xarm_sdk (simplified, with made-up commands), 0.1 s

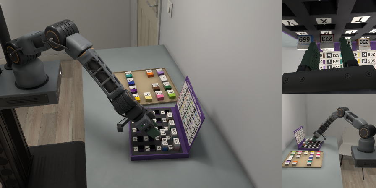R 582 -399 71, 62 -7 -79, 0 100 -9, 43. Base. Camera 383 -1138 804, 15 79 -59, 98 -18 2
arm.set_servo_cartesian([582.2, -399.0, 71.2, -173.3, 37.8, -175.8])
arm.set_gripper_position(392)
base.move(0.0, 0.0, 0.0)

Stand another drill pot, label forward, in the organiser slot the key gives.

arm.set_servo_cartesian([583.9, -381.5, 73.3, -167.7, 30.9, -166.6])
